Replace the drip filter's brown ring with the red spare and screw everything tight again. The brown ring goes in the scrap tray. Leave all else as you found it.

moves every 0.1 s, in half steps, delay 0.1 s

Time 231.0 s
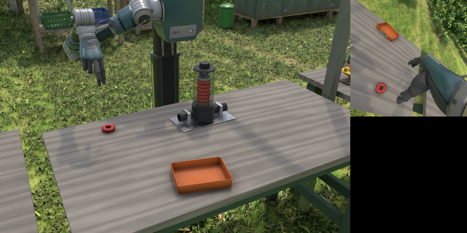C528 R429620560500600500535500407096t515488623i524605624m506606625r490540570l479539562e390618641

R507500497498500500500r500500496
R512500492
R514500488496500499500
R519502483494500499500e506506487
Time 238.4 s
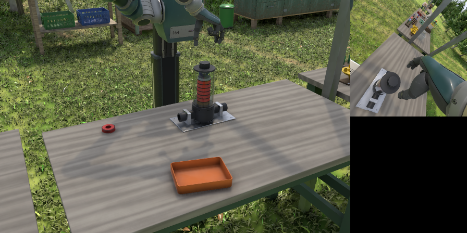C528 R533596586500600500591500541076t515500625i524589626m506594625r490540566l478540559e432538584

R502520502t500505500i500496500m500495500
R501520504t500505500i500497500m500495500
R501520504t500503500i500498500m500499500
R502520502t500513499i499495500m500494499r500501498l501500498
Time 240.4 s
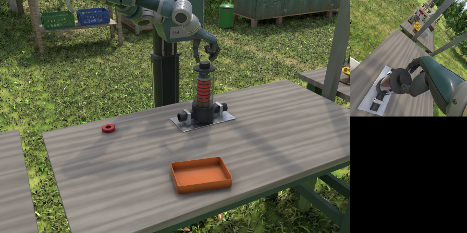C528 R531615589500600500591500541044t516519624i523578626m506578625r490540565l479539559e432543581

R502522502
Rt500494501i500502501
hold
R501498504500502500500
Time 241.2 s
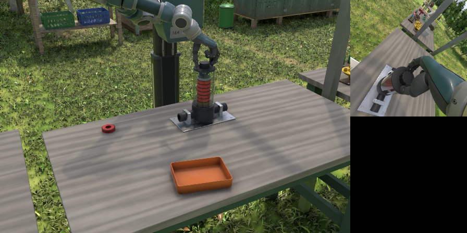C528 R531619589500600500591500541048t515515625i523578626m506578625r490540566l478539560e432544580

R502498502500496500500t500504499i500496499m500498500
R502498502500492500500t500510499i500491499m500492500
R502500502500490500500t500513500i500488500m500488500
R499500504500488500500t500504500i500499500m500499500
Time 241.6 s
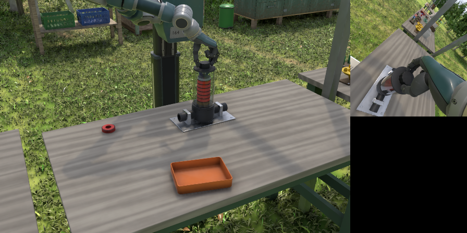C528 R531618589500600500590500544038t515520624i523573625m506573625r490540566l478539560e433545580

R499500504500488500500t501513497i499495498m500497498r500500498l501500498
R500502502500488500500t502525493i499490497m500492496r500500497
R502500502500490500500t502528491i499487496m500488495l501500497
R503500505498482502500t501528491i499484496m500486495r500500497
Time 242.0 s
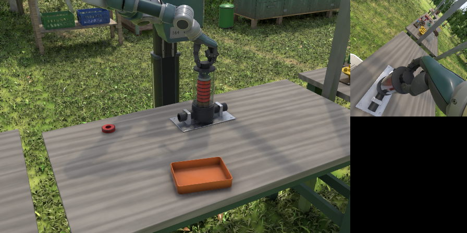C528 R531619589501600500586499551034t516523624i524572625m506573625r490540564l479539558e433547578

R501500504498446502500m500486496r500500497l501500497
R501500504500406502500
R499500506500384502500t496527491r500500497l500500498
R497500508500380500500t493527491m501489496l500500498e599526468
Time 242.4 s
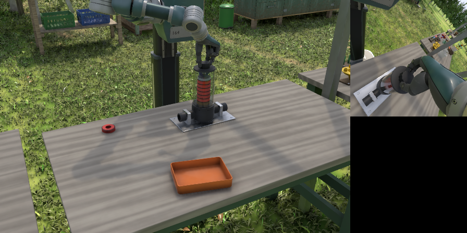C528 R532618588500600500554500584033t522523624i523572625m505570624r491540561l480539555e440552574

R497500506500380500500t493528491m501489497r499500497l500500498e603516477
R499500504500380502500
R501500504498380502500t501529491i498487497r500501498l500501498
R501500506498382502500
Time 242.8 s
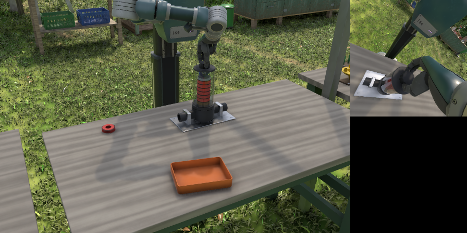C528 R531618589501600500470500595033t513522624i524570625m506572625r490540558l479539553e460556569

R501500506498382502500e585470514
R501500506498382502500t503530491m500488496r499501499l500501499e581422536
R499500506496380501500e566420540
R499500506496380501500
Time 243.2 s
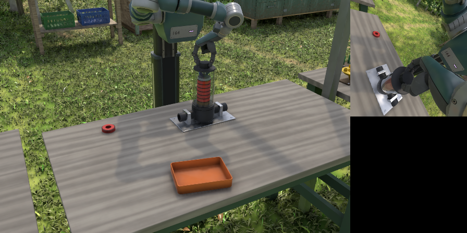C528 R531618589501600501408501540034t516522624i524570625m506571625r490541557l478541551e477550572

R497500504498382502500t500530490i498487497r500502499l500501500e524460524
R497502504498382502500e510454526
R497502504498382502500
R498502502498382502500
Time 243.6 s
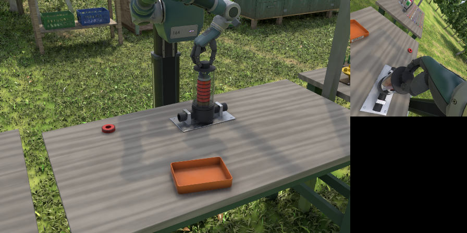C528 R532618589500600500410500456033t517522624i524571625m506571625r490543556l478542551e483539577

R498502502500382500500e450488498
R498502502500380500500
R497502504498380500500
R497502504498380500500
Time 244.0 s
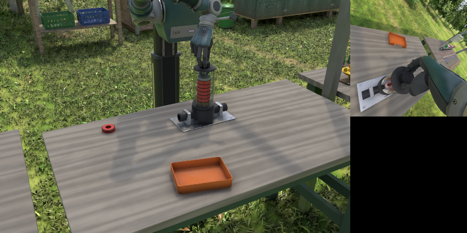C528 R532618589500600500474500403033t517522624i524571625m506571625r490543556l478542551e473537577

R497502504500382500500
R497502504500382500500t498529490i498486496
R497502504500388498500
R499502504500396498500
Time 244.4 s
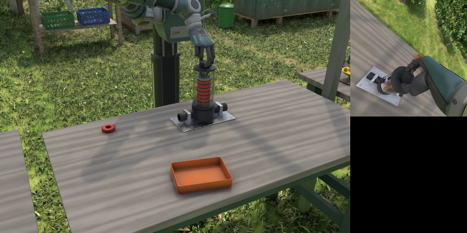C528 R531618589499600500556500417033t517523624i524571625m506572625r490543556l478542551e449543575

R499502504498424498500e420532517
R500500502498464498500
Rt499527491i498484496
hold
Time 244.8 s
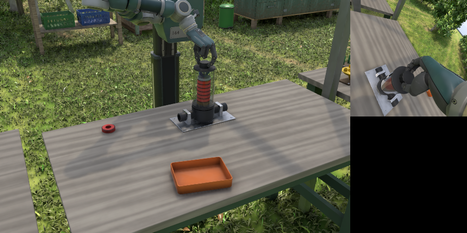C528 R531618589500600499586500448033t516524624i524572625m506573625r490543556l478542551e432549578

Rt499526492i498485497
R500502502502502498500t499513497i499493498m500494498
R500502502502508500500t500499500i499500500m500499500
R500502502500510500500i500501500m500501500
R502502502500512500500t500498500i500501500m500501500
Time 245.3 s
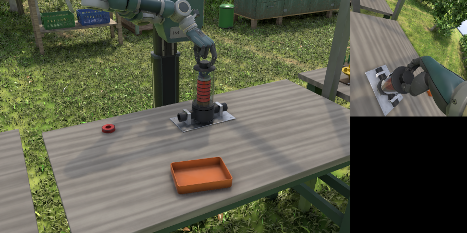C528 R531618589500600500584500446035t516523624i525573625m507573625r490543556l478542551e432549578

R499502504502536500500t500499500i500502500m500502500e528498489
R499502504502574500500t500497500i500503500m500503500
R503500505500602500500t500494500i499505500m500506500r500499502l500500502
R504498503498614502500i498506500m500504500r500498506l501498505
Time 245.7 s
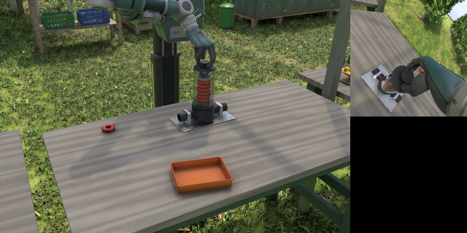C528 R531618589500600501566501425040t516520624i525576625m507576625r490543556l478542551e440548575

R504498503498620502500i499503500m500501500r500498504l500498503e636466496
R502498502500622500500i500499500r500497504l501498505
R501498504500620500500r500498504l500500503e609454528
R500498502500620500500i500498500e591452536
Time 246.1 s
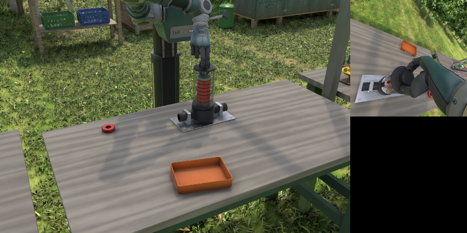C528 R531618589501600500487501401049t515515624i524580625m507579625r490541561l478540555e467542574

R502496502500620500500l500500502
R502498502502620500500r500501502l501499502e548508506
R502500500502620500500
R502500502500620500500
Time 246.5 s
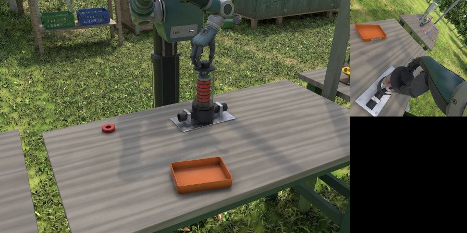C528 R531618589501600500415501447048t515515624i524578625m507579625r490539564l478540559e482537579

R501500504500618500500e497514491
R502500502500618500500
R500498502500618498500e459522481
R500498502502618498500
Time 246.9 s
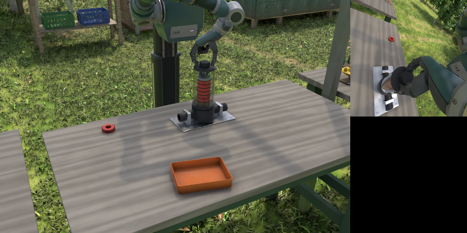C528 R531618589500600499405500531048t515515624i524578625m507579625r490540566l479539559e482539577

R500500502502618498500
R502500502500620498500
R501498504500620500500e413490502
R499498504502618498500
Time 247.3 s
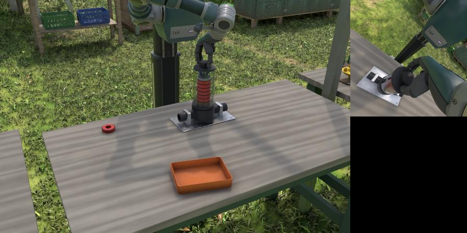C528 R531618589500600499463501593048t515515624i524578625m507579625r490540566l479539559e468542574

R499498504500618498500
R500500502500618498500
R502500502500618498500e407482533
R501500504500618498500
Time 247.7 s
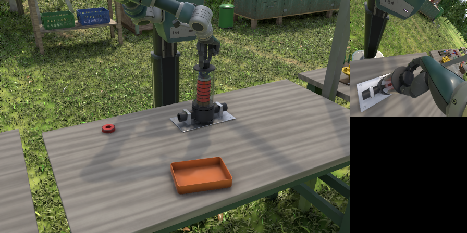C528 R531618589500600500547500588048t515515624i524578625m507579625r490540566l479539559e449538578

R501498504500596498500
R503496507500550498500
R503498505
R502500502498502500500
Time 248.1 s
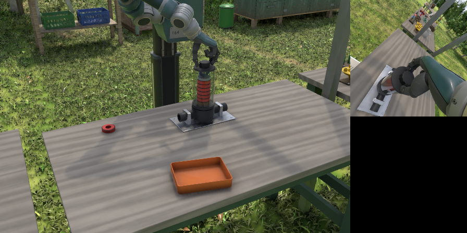C528 R531618589500600500591500541048t515515624i524578625m507579625r490540566l479539559e439530586

R500500502498500500500
R499500504
R501500504500496500500t500505500i500495500m500495500e493512493
R502500502500494500500m500490500e492520488
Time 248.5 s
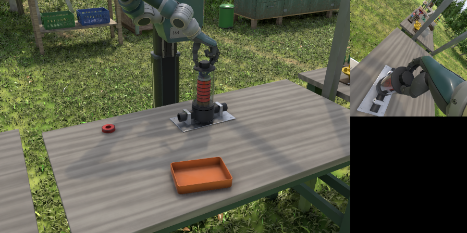C528 R531618589501600500591500540048t515515624i524578625m507579625r490540566l479539559e439529587

R502500502500490500500i500495500m500495500e492524487
R500500502500488500500t499504500i500495500m500495500e492524487
R499500504500468502500i500495500m500501500
R499500504498428502500t499499500i499500500
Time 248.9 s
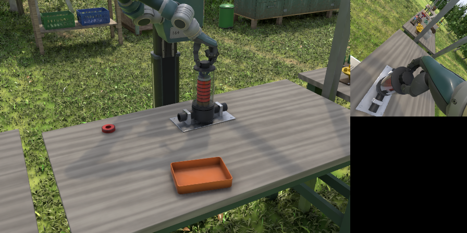C528 R531618589501600500589499546038t516520624i524573625m507572625r490540566l479539559e438533584

R501500504498396502500t500508499i499495499m500495498l500500499
R502500502498382502500t502519496i499490498m499488497r500500497l500500498
R502500502500380502500t502529492i499485496m499484495l501500497
R499500504500380502500i499485496r500500497
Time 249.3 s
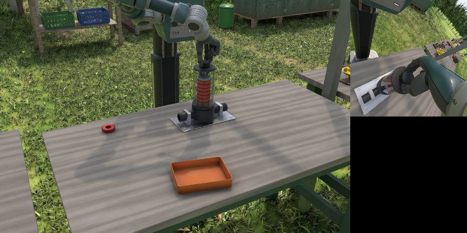C528 R531618589500600499542501591035t516522624i523572625m506572625r490540565l479539559e447544575

R499500504500380502500t501528491i499484496m500485495r500500497l501501497e598514486
R499500504498380502500t501527492r500500497e597496500
R499500504498380502500t501526493i498486497m500487496l500500498
R499500504498382502500t500524493i498488497m500488496r500500497l500500498e575492511
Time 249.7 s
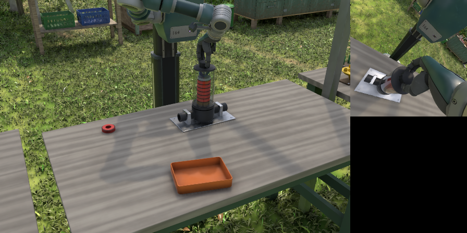C528 R531618589501600500457501590033t516522624i524570625m506570625r490540561l479540555e468547572

R500500502500382502500t500522494i498489498m500490497l500500498
R499500504498380502500t499519495i499490498m500491497r500501498l500501498
R499500504498380502500t499518496i499491498m500492498r500501498l500501498e534478516
R499500504498380502500t499517496i499492498e522452528
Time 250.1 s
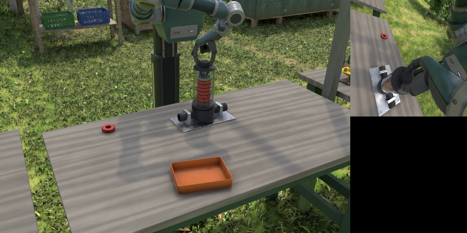C528 R531618589501600500403501525034t516521624i523570625m506570625r491540558l479540553e480546574

R499500504498380502500t499516496m500493498r499501499l500501499e506448527
R497502504498380502500
R497502504500380500500t499517496i499491498m500492498r499502499e461480504
R497502504500380500500t499520495i499490498m500491497
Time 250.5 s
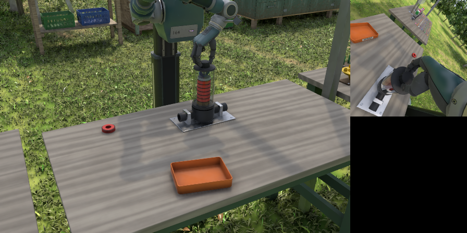C528 R531617589500600500419500442034t516521624i524571625m506570625r490541557l478541551e482538578

R497502504500380500500t499522495i499489498m500490497
R497502504500380500500
R497502504500380500500r500501500
R499502506500380500500t499521495
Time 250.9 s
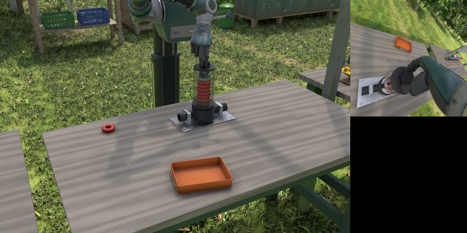C528 R532617589500600500492500400034t516521624i524571626m507570625r490542556l478542551e466537576

R499502506500384498500t498520495i499490497
R497502506500390498500t498518495m500491497e366550512
R497502506500402498500t498517496i499491498
R499502504500440498500t498517496i498490498
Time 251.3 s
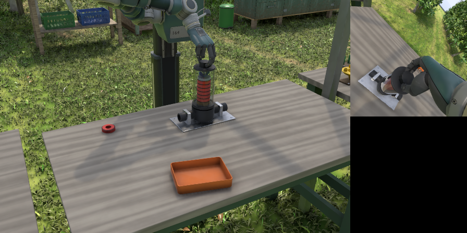C528 R531617589499600500568500427034t516522624i524571625m507571625r490543556l478542551e440546576

R499500504500478498500t499519495i498488497m499489496
R499502504500496498500t499520495m499488496
hold
Rt500521495
